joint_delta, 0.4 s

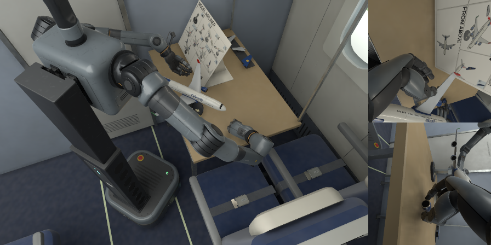R joints -15 67 -33 58 -14 73 -13, 348 -486 871, 70 25 -67, -16 97 18, 17, tips 17 23 124, 26 69 125, 6 43 74, -13 40 67. L joints 43 31 -65 79 -89 43 -62, 483 -137 981, -5 -99 -16, -8 -15 98, 19, tips 17 -29 123, 25 -65 124, 6 -65 125, -13 -40 66. Torso joints 814. Base. Camera -320 -660 1939, 44 33 -84, 52 -85 -6

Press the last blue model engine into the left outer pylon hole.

R501500499500500499501491t500506500i500492500m500500500r500500500 L500500500500500500500499t500500500i500500500m500501500r500500500 B500500500
